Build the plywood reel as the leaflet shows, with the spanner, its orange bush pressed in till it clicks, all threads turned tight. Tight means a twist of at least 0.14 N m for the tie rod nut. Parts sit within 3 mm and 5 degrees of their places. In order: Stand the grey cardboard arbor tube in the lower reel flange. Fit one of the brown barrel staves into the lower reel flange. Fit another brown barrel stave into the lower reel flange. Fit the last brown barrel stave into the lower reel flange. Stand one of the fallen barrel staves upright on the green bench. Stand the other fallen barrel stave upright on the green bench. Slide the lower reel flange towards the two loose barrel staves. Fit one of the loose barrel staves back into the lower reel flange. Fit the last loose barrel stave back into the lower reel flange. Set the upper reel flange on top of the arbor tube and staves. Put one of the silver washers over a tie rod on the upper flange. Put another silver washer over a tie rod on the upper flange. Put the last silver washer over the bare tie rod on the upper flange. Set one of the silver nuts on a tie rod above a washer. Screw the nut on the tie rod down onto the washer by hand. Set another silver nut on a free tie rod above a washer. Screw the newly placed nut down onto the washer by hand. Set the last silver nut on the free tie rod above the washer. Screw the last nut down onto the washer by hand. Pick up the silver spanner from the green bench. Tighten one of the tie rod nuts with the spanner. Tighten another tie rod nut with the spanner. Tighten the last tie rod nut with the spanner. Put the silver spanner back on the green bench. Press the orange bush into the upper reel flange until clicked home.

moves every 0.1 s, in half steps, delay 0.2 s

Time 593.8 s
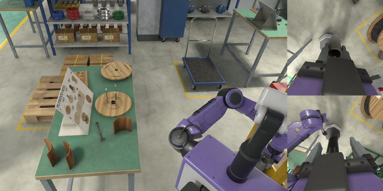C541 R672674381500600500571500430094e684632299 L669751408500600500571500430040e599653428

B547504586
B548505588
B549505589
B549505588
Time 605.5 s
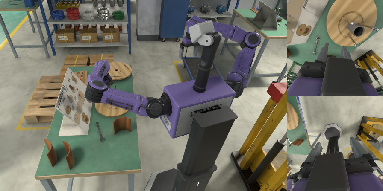C541 R578674549500600500594500534094e657632524 L440733515500600500584500555042e446665432

L456512374498510501500e533706403
L450510366497510502500e550652412
L444508355497508502500e560610412
L441506348497508502500e563574412
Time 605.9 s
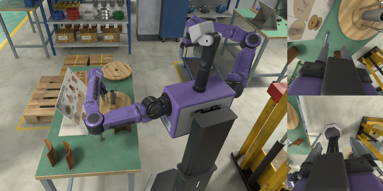C541 R578674549500600500594500534094e657632524 L432735492501600501587499549042e449698414

L442506347496510501500e563546412
L442506347496510501500e561520413
L444506348496510501500e561502413
L445506350496510501500e559490420
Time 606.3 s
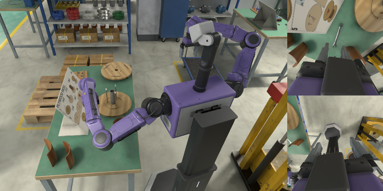C541 R578673548500600500594500534094e657632524 L424736469500600501590499544042e459709400

L445504350497510500500e558490428
L445502350497510500500e554486437
L445504350498508501500e551484445
L446504354498508501500e545488454
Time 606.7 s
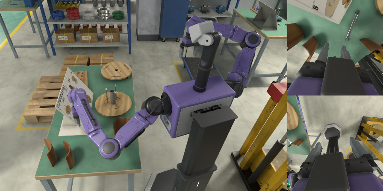C541 R578674549500600500594500534094e657632524 L415736446501600501592499539042e469708389

L449508362e540490463
L458520383498506501500
L468534408
L480544442
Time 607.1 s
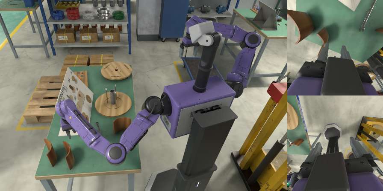C541 R578673548500600500594500534094e657632524 L409738427500600501593499536042e475707383

L490546467
L496532488
hold
hold
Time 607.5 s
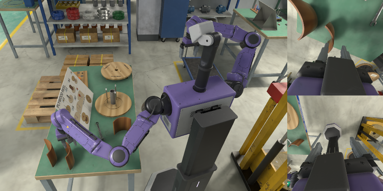C541 R578674549500600500594500534094e657632524 L406744420500600500594500535042e478711383

hold
hold
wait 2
L493506501499498498500
L487514500499494498500
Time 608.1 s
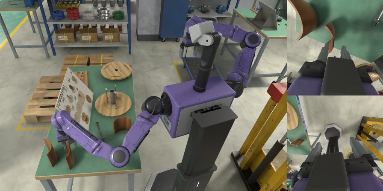C541 R578674549500600500594500534094e657632524 L406745420500600500594500535042e478712383

L487530500
L493544501e503530513
L497552500
L500552500
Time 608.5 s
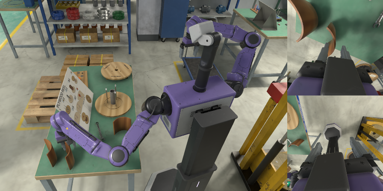C541 R578674549500600500594500534094e657632524 L404748420501600500593499537042e477713384

L500546500
L500536500
L500524500
hold
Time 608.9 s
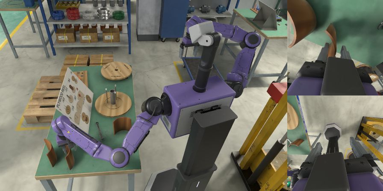C541 R578674549500600500594500534094e657632524 L404756420501600500593500538042e479718386

hold
hold
hold
L501498502500500500493
hold
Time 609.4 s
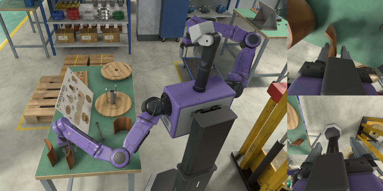C541 R578674549500600500594500534094e657632524 L404758420501600500593500538042e479718386

L500500500500500500493
hold
L500500500500500500493
hold
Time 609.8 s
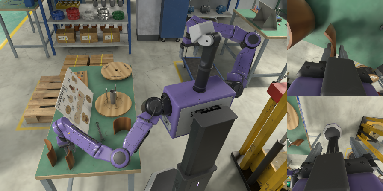C541 R578674549500600500594500534094e657632524 L404758420501600500593500538028e479718386

L502498499500500500493
hold
L502500499500500500495
L500500500
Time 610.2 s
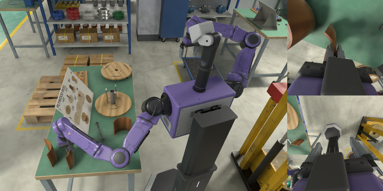C541 R578674549500600500594500534094e657632524 L404757420501600500593500538010e479718386

L500500500500500500497
hold
L500500500500500500497
L500500500500500500497
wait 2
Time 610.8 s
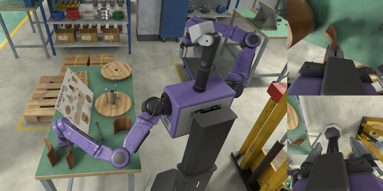C541 R578674549500600500594500534094e657632524 L404757420501600500593500538009e479718386

hold
L500500500500500500497
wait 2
L500476500e497494500
L501450502
L505412509500502500500
L511390520500504500500
L525390544500506500500e478430482
L539404571500506500500e476434489
